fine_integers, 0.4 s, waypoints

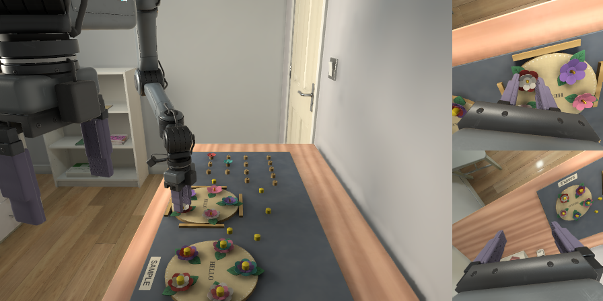R 326 -430 374, 0 0 -100, 0 100 0, 94. L 215 53 45, 0 0 -100, 15 99 0, 35. Base. Camera 580 -662 530, -28 89 -37, 96 29 -1
32565,-42975,37363,8,31414,-1,9400,21524,5311,4512,-2341,-31321,-32,3487,0,0,0

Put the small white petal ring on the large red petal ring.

32544,-42958,37353,6,31416,-1,9400,21524,5312,4312,-2342,-31322,-24,4387,-5,12,1
